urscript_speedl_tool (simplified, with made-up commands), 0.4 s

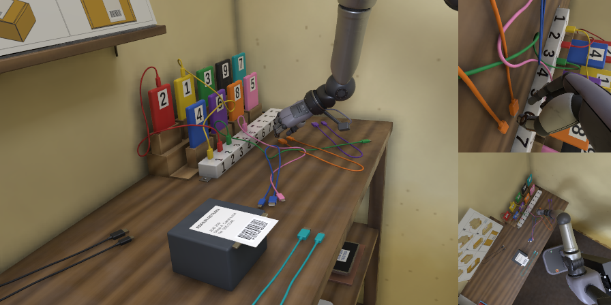R 116 390 1061, -25 72 65, -93 0 -37, 10, tips 13 23 104, 13 55 105, 6 36 63, -8 34 56. Base. Camera 419, -3 38 93, 100 8 0

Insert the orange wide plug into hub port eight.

speedl(in_tool([0.032, -0.006, 0.036, -0.06, 0.02, -0.03]), a=5)
rq_move(223)
set_thumb([0.000, 0.000, 0.000])
set_index([0.000, 0.000, 0.000])
set_middle([0.000, 0.000, 0.000])
set_ring([0.000, 0.000, 0.000])
set_base([0.000, 0.000, 0.000])
